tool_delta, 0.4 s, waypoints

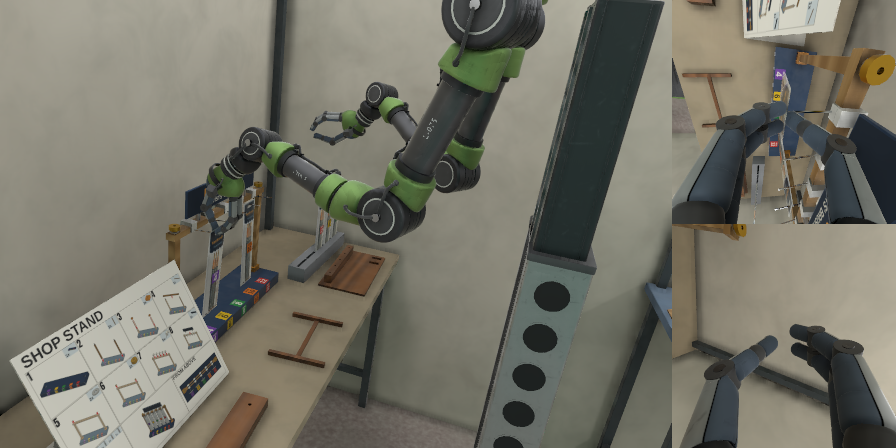R -29 305 1600, -93 31 20, -35 -91 -22, 13, tips 0 -16 146, 12 15 147, -12 15 147. L -232 466 1130, -12 99 4, -94 -13 31, 0, tips 0 9 145, 12 -5 146, -12 -7 146. Base. Camera 794, 4 36 93, 99 -10 0

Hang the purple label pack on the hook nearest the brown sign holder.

R500500500500500500501t500500500i500500500m500500500 L500500501492502500500t500493497i500507497m500506498 B500500500
